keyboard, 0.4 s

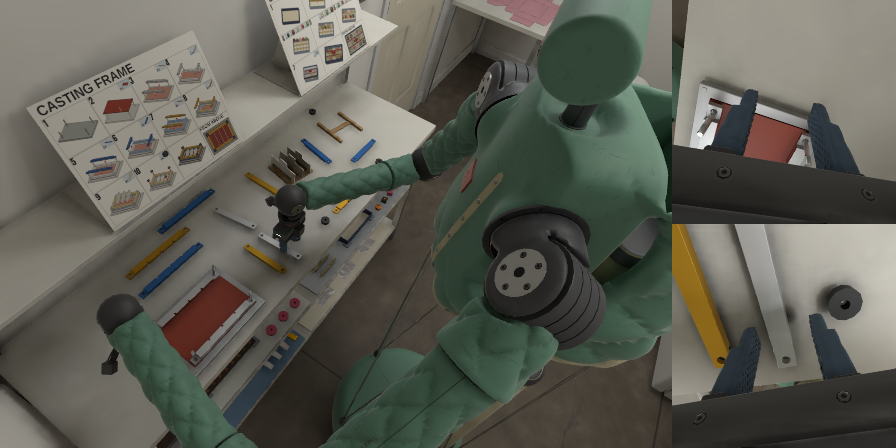R -16 1166 844, 0 100 0, 50 0 87, 45. L -340 1092 432, 0 100 0, -90 0 43, 46. Base. Camera 2027, 9 78 62, 99 -12 0

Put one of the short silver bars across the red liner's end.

R> a1 f1 s2
